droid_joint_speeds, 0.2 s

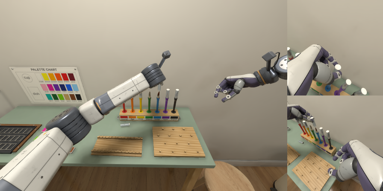R joints 72 60 -46 76 108 -82 11, 585 -333 262, -25 57 -79, 95 31 -8, 13, tips 15 27 125, 15 67 126, 6 43 74, -10 40 66, -21 39 59. L joints 78 5 -63 77 22 -81 119, 726 -76 259, 49 -56 -67, -75 -67 0, 6, tips 16 -32 125, 16 -61 126, 7 -44 67, -10 -42 59, -21 -40 54. Torso joints 626. Base. Camera 139 1 558, 84 1 -55, 1 -100 0

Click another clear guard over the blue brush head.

[0.00, 0.00, 0.00, 0.00, 0.00, 0.00, 0.00, 0.87, 0.000, 0.000, 0.000, 0.000, 0.000, 0.000, 0.000, 0.000, 0.000, 0.000, 0.000, 0.000, 0.000, 0.000, 0.000, -0.04, 0.01, -0.02, 0.00, -0.03, 0.03, 0.01, 1.00, 0.000, 0.000, 0.000, 0.000, 0.000, 0.000, 0.000, 0.000, 0.000, 0.000, 0.000, 0.000, 0.000, 0.000, 0.000, 0.000, 0.000, 0.000, 0.00]
